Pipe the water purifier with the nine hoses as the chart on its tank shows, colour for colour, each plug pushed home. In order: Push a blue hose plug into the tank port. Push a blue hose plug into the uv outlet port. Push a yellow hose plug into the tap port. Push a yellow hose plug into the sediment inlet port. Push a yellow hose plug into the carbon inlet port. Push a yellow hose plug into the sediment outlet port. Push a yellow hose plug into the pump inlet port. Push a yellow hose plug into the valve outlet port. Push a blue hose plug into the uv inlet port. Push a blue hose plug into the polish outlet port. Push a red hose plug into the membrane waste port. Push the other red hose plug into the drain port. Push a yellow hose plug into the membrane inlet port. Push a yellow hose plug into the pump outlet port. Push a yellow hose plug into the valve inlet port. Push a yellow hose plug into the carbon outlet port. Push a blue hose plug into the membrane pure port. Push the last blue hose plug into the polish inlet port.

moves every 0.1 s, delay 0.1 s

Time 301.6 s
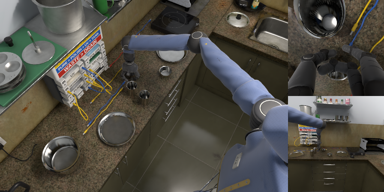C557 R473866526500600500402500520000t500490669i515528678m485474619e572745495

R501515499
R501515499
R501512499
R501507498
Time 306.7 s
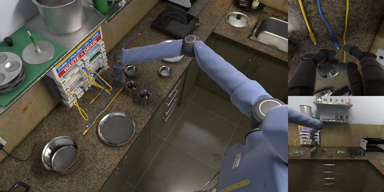C557 R450866526486590542432461562000t500490669i515529678m485474619e564749491

R500508499
R500502499501500501500
hold
R501498498
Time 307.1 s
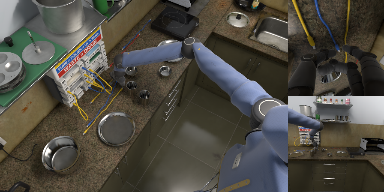C557 R449868526486589543433459562000t500490669i515529678m485474619e564750490

hold
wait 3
R500498499
hold
hold
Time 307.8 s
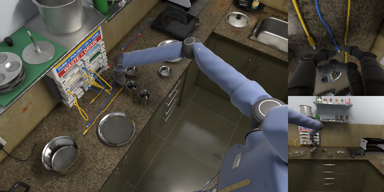C557 R449868526486589543433459562000t500490669i515529678m485474619e564750490

hold
R501500501
R500502503
R500507505
R500510505501499500500
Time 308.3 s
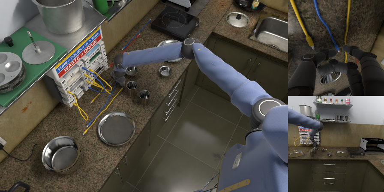C557 R449870528486589543433459562000t500490669i515529678m485474619e563751490

R500511504e493506495
R501509502
R501505501
R502503500
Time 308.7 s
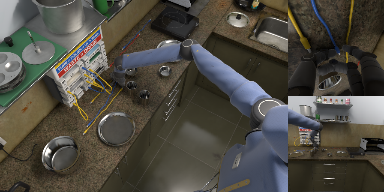C557 R449875530485589544433459561000t500490669i515529678m485474619e562753489

Rt500500499
Rt500502496
Rt500500496
Rt500498497
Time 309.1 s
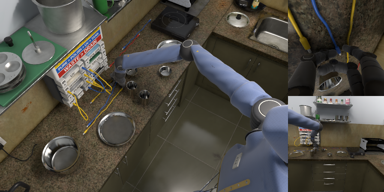C557 R449875530485589544433459561000t500492665i515529678m485474619e562753489

Rt500499500i500488500
Rt500500502i500484498
Rt500501503i500484497
Rt500500503i500482495
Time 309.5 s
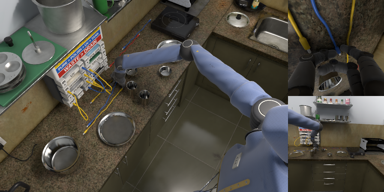C557 R449875530485589544433458561000t500491667i515518677m485474619e562753489

Rt500499503i500482495
Rt500501500i500482494
Rt500505495i500482493
Rt500505495i500481492
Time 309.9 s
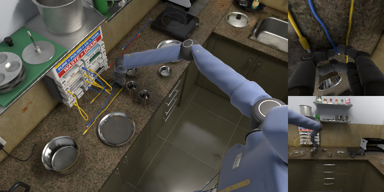C557 R449875530485589544433458561000t500488669i515512676m485474619e562753489

Ri500480491
Rt500507494i500479490
Rt500510493i500479489
Rt500513492i500479489
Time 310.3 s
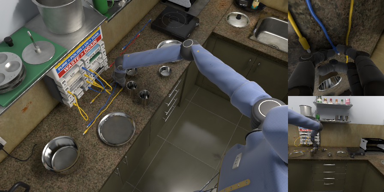C557 R449875530485589544433458561000t500487668i515510675m485474619e563753489

Rt500517491
Rt500520489
Rt500522488i500480490
Rt500523487
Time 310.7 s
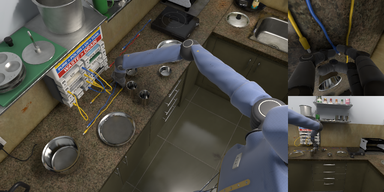C557 R449875530485589544433458561000t500489668i515511675m485474619e563753489

R501500499t500523488i500480491
R500496498
R500490496500500500500
R500481492499499501500
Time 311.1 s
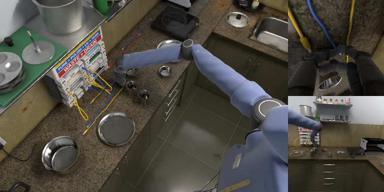C557 R449874529485589543433458561000t500493670i515513676m485474619e563752489

R500473488498498501500
R500469485498497502500
R499467484498497502500e507487506
R498463482497497503500e509484507
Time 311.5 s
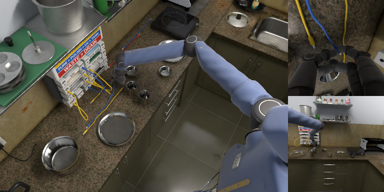C557 R448862524481589541432458560000t500493670i515514676m485474619e568747493

R498457478497497503500
R499453475496496504500
R498451473496495504500
R498449472495494505500e516483508
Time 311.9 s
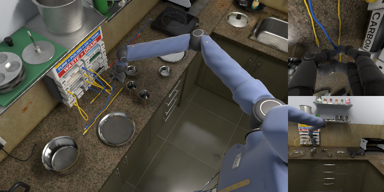C557 R447844514473590535431457558000t500493670i515514676m485474619e575740497

R497450471495494505500e514482507
R497449470495494506500
R497450469495494506500
R496451469495494506500
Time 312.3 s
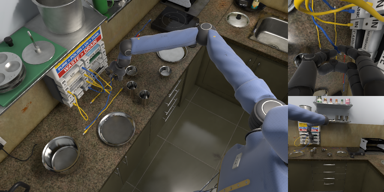C557 R446823502463589527430454554000t500493670i515513676m485474619e583733500

R494451468495493507500
R492453466495492508500e513488504
R491455466495492508500
R487456465495492509500
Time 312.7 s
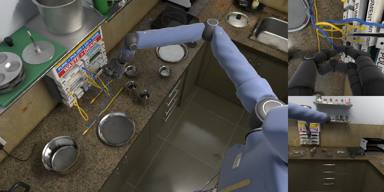C557 R442804489451586517429450550000t500493670i515513676m485474619e588727502

R485459464495491510500
R481462464495491511500
R479466464495491512500
R475470463495490513500e504505501
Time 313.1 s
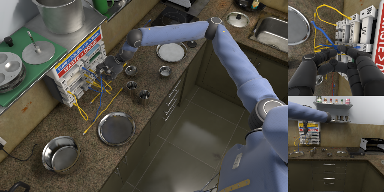C557 R434788474438578505432442545000t500493670i515513676m485474619e590727503

R473473463495490514500e502506500
R469476462495490515500e498508499
R466480463495490516500
R463485463496490517500
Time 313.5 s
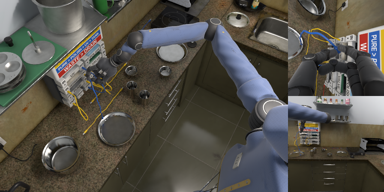C557 R421778458424564491438432539000t500493670i515513676m485474619e589730502

R462488465496491517500
R463493467496491517500
R466495471497493516500e487521494
R472497475498494513500
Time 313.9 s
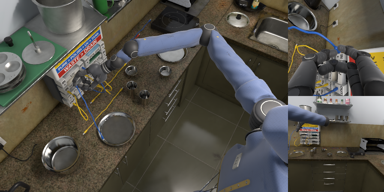C557 R405775445414546478450421536000t500493670i515513676m485474619e582738500

R477497481499496511500
R480499483499497510500
R483500486499497508500
R487500490499498506500
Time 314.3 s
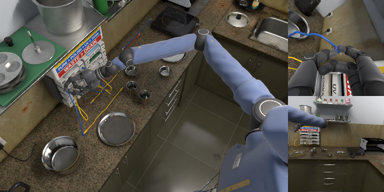C557 R396774438410534473458416534000t500493670i515513676m485474619e577743497

R492500492499499505500
R497499495
hold
hold
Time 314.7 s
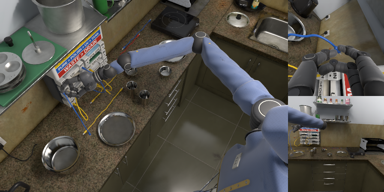C557 R393774436409530472462414535000t500493670i515513676m485474619e576746496

hold
R500499499
hold
hold
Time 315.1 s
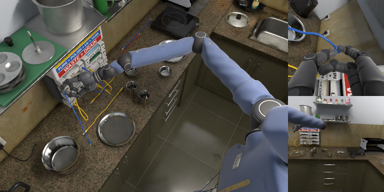C557 R393774437409530472462414535000t500493670i515513676m485474619e575746496

hold
hold
hold
hold
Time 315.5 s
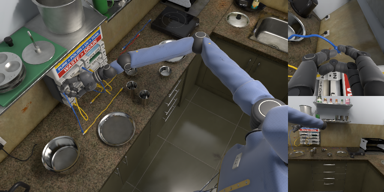C557 R393774437409530472462414535000t500493670i515513676m485474619e575746496

hold
hold
hold
hold
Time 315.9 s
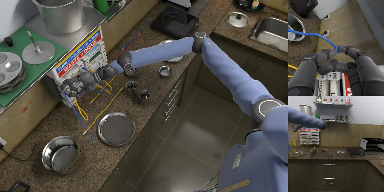C557 R393774437409530472462414535000t500493670i515513676m485474619e575746496

hold
hold
hold
hold
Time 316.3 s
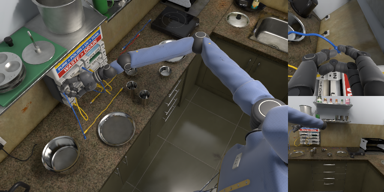C557 R393774437409530472462414535000t500493670i515513676m485474619e575746496

hold
hold
R501502499
R502507500
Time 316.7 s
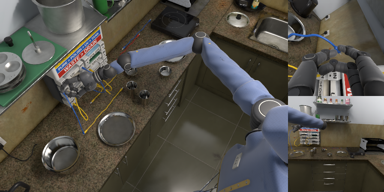C557 R393775437409530472462414535000t500493670i515513676m485474619e575746496

R502514503500499500500
R503519507500498500500e503506500
R507523514501493500500e507503502
R511523521502488499500
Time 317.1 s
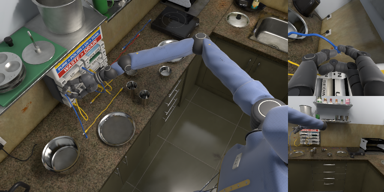C557 R394783440410530468460414533000t500493670i515513676m485474619e577748496

R514522528501485499500
R514519528500483500500
R507518526499485500500
R498514523498489500500
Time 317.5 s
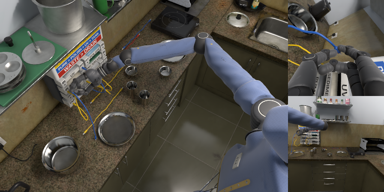C557 R399792451419530450454414523000t500493670i515513676m485474619e579749497

R491509517499494500500
R489503512500497500500
R491499506500499500500
R494498503
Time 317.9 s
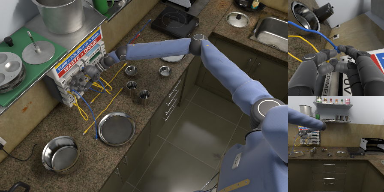C557 R395795458423530444452415521000t500493670i515513676m485474619e574749495

hold
R500498500
hold
hold
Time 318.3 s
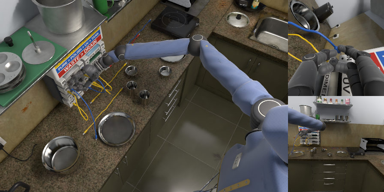C557 R394795458422530444452415521000t500493670i515513676m485474619e573750494

hold
hold
R500497500500499498500
R500497502500498495500
R498495505501495492500e478481494
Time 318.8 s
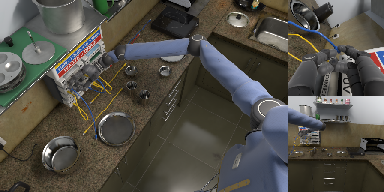C557 R394795459423531444451416521000t500493670i515513676m485474619e571748494

R497495507501493490500
R495493507500494490500
R495496506500496492500
R496497503501497496500
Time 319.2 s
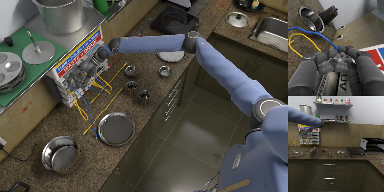C557 R392794462433540438439423516000t500493670i515513676m485474619e561740491

R498498501501499498500
R498499498
R498500498
R498500499
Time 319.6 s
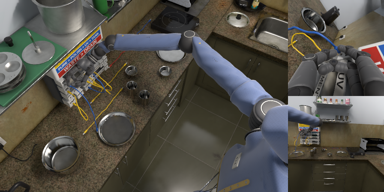C557 R391795463435542437437424515000t500493670i515513676m485474619e559739490

R498499499
hold
R501498498
hold
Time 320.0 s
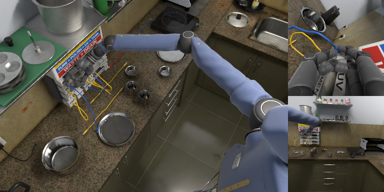C557 R390795463435542437436424515000t500493670i515513676m485474619e558739489

hold
R500498500
R498498501500501501500
R498498500501503502500
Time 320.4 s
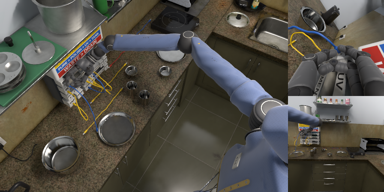C557 R390795463435542437437424515000t500493670i515513676m485474619e558739489

R498498501502504502500t500496498m500501501
R497497502t500492498m500502501
R496497502t500489499i500481492
Rt500496497i500488494
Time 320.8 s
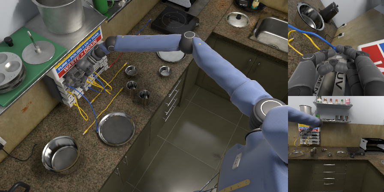C557 R389795464431542441439422516000t500483670i515504673m485474618e560740490

Rt500507495i500492496m500504504
Rt500519492m500505506
R498497502
Rt500516493i500492496m500502503
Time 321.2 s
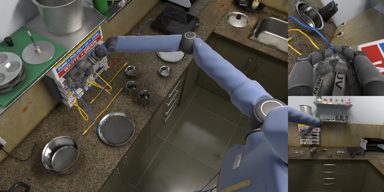C557 R389795464430541442440422516000t500482669i515502672m485474618e560741490

Ri500491496
hold
Rt500514492m500502503
Rm500503504
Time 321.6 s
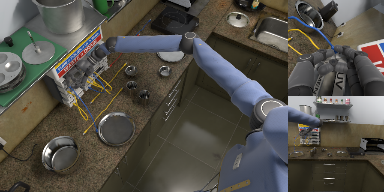C557 R389795464430541442440422516000t500483669i515503673m485474618e560741490

Rm500504505
hold
hold
hold
